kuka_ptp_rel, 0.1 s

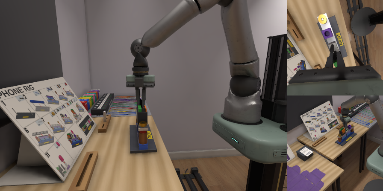R joints -34 23 -40 111 19 53 89, 500 9 961, 0 1 -100, -97 26 0, 11. Torso joints 486. Base. Camera 548 654 1129, -9 -98 -20, -100 9 -1

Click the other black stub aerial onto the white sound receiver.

PTP_REL {A1 0.21, A2 0.34, A3 0.20, A4 0.12, A5 0.28, A6 -0.36, A7 -0.23}
GRIP(0.5)
